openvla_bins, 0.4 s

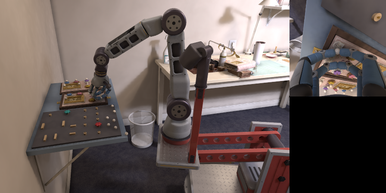R -256 3 1211, -18 79 59, -73 29 -62, 7, tips 18 -12 130, 18 12 131, -18 6 130, -18 -6 130. Base. Camera 1382, 0 -90 -44

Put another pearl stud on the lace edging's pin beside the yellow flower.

128 127 127 128 128 128 22 128 125 129 128 133 129 128 133 129 128 123 129 128 128 128
